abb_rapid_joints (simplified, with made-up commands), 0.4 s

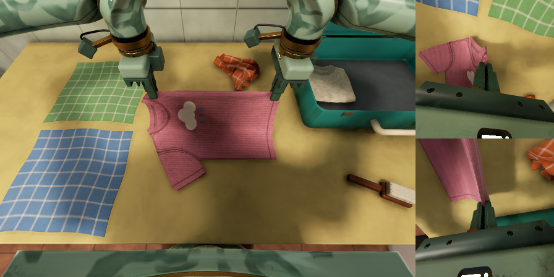R joints 106 39 -92 105 -123 109 -60, 509 -166 897, 0 0 -100, 100 1 0, 4. L joints 107 35 -94 103 -121 106 -56, 511 136 900, 0 -1 -100, 100 -1 0, 4. Torso joints 222. Base. Head 0 60. Camera 185 0 1238, 50 0 -87, 0 -100 0
T_ROB_R: MoveAbsJ [105.5,39.2,-91.6,104.8,-123.2,108.6,-59.7], v10, fine, tool0;
T_ROB_R: g_MoveTo 3.6;
T_ROB_L: MoveAbsJ [107.5,34.6,-93.6,102.9,-120.5,105.8,-55.8], v10, fine, tool0;
T_ROB_L: g_MoveTo 3.5;
Set_torso [222.0];
Set_base [0.0,0.0,0.0];
Set_head [0.1,60.1];

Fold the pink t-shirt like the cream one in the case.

T_ROB_R: MoveAbsJ [113.0,37.1,-91.0,99.0,-119.6,114.6,-66.3], v200, fine, tool0;
T_ROB_R: g_MoveTo 0.3;
T_ROB_L: MoveAbsJ [114.1,32.6,-91.9,97.1,-117.4,112.6,-62.8], v200, fine, tool0;
T_ROB_L: g_MoveTo 0.3;
Set_torso [221.2];
